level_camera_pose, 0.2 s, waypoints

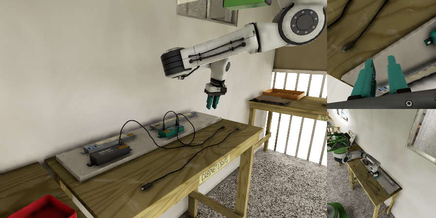R 252 266 1049, -9 96 25, -95 0 -32, 24. Base. Camera 416, 0 26 97, 100 0 0
R563566512491596525405500468024 B500500500

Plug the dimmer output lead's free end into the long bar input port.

R573574517502594534400500505024
